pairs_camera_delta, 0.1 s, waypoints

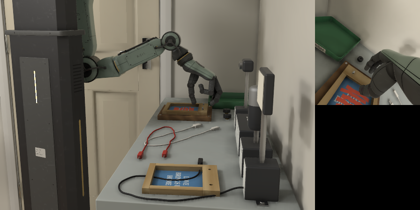R 178 -18 1523, 1 98 22, 99 3 -15, 51, tips 19 21 149, 30 91 150, 8 91 150, -14 48 80. Base. Camera 373, -1 -98 -22

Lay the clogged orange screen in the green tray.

position x=-1 y=+4 z=+0 rotation rx=-0.2 ry=+0.2 rz=+0.2 thumb thumb_x=+0 thumb_y=+0 thumb_z=+0 ring ring_x=+0 ring_y=+0 ring_z=+0 | base forward=+0 left=+0 turn_left=+0.0
